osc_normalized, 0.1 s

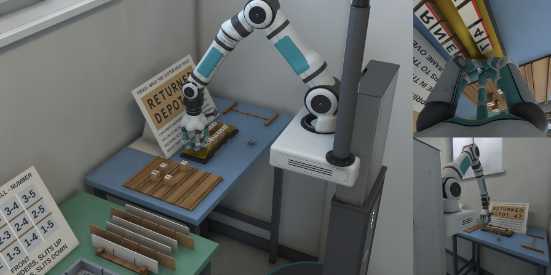R 537 52 59, 0 -1 -100, -12 99 0, 17, tips 0 -17 147, 16 -6 146, 10 13 146, -9 14 146, -16 -5 147. Base. Camera -392 1678 1220, 41 -76 -51, -88 -47 -1

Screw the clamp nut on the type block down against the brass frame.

[0.000, 0.000, 0.000, -0.001, 0.000, -0.314, 0.78, 0.000, 0.000, 0.000, -0.006, 0.005, 0.001, 0.000, 0.000, 0.000, 0.000, 0.000, 0.000, 0.000, 0.000, 0.000, 0.000, 0.000, 0.000]
